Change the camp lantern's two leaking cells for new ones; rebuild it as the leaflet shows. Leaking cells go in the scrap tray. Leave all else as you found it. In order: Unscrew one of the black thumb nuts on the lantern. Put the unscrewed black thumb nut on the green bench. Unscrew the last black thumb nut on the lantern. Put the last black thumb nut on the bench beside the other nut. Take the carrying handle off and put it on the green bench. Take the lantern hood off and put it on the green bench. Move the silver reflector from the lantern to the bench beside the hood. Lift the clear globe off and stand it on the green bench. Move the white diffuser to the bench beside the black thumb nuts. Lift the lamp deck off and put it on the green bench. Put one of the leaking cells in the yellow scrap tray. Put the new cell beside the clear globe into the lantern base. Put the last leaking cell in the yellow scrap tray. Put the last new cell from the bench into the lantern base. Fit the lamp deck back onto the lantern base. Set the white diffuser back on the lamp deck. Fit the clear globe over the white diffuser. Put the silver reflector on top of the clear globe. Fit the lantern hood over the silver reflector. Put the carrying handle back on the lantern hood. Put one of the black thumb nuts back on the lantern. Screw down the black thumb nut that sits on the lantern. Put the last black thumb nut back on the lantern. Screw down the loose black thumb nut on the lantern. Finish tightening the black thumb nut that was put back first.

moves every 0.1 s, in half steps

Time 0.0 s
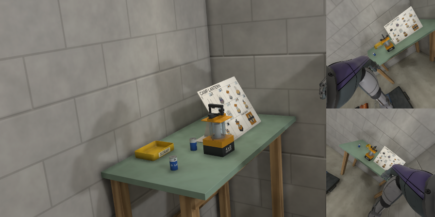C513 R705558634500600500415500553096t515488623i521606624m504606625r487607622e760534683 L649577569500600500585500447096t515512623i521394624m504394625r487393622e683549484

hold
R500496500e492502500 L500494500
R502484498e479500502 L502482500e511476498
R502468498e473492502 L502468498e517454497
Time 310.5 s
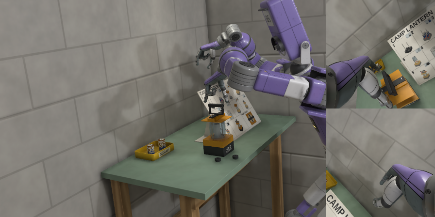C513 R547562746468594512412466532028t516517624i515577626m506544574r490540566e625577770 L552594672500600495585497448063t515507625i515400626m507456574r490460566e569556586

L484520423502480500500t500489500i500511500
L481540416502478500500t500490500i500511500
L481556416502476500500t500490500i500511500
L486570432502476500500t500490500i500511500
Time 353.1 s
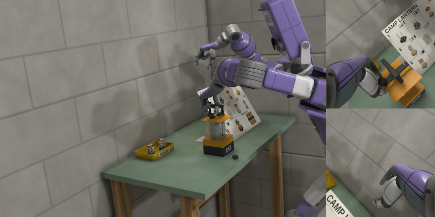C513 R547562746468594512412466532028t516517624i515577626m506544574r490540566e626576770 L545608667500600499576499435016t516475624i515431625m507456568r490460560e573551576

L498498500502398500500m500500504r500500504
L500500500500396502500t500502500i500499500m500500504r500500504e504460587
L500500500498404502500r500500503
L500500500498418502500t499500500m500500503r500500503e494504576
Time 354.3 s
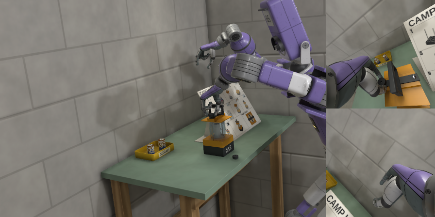C513 R547562746468594512412466532028t516517624i515577626m506544574r490540566e626576770 L545608667500600499593500462010t516471624i516436625m507456572r490460563e572549582

L500500500500600500500t500487497m500500497r500500497e500548434
L500500500502596498500m500500497r500500497
L500500500502588498500m500500497r500500497
L500500500502576500500
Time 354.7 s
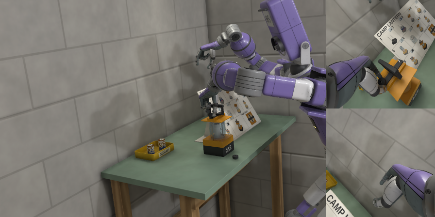C513 R547562746468594512412466532028t516517624i515577626m506544574r490540566e625576770 L545608667500600499546500411010t516471624i515436625m507456568r490460560e571560572

L500500500502562500500t500493498i501508498e492532500
L500500500500534500500t500499500i500501500m500500501r500500501
L500500502500502500500t500501500i500499500
L500500500500466500500t500501500i500499500
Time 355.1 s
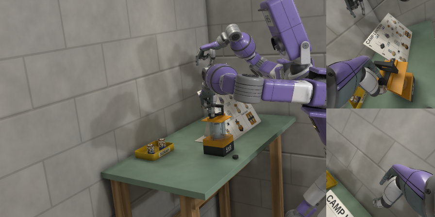C513 R547562746468594512412466532028t516517624i515577626m506544574r490540566e626576770 L545608667499600500521500402012t516472624i515434625m507456568r490460559e570564572

L500500500500438500500t500501500i500498500m500500501r500500501
L500500500500422500500t500502500i500497500
L500500500500414500500t500503500
L500500500500404500500t500503500m500500501r500500501
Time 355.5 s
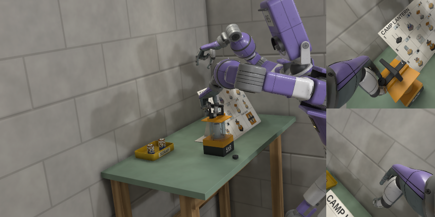C513 R547562746468594512412466532028t516517624i515577626m506544574r490540566e626576770 L545608667500600499568500427016t516474624i515431625m507456569r490460560e572554574

L500500500500400500500i500499500m500500502r500500503e502450566
L500498502500396500500i500499500r500500504
L500498500500400502500t499501500i500499500m499500502r500500504e503464591
L500500500500410502500i500499500m499500502
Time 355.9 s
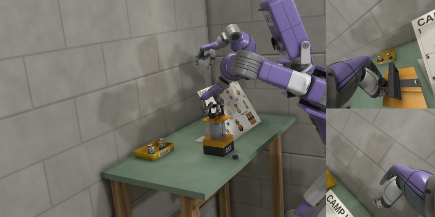C513 R547562746468594512412466532028t516517624i515577626m506544574r490540566e626576770 L545608667500600500600500493018t516476624i515430625m507456571r490460564e573545590

L500500500500428502500t500497500i500502500m500500504
L500500500498460500500t500491500i500508500m500500503r500500501
L500500500498488500500t500488500i501511500
L500500498498524500500t500497500i500504500e502496480
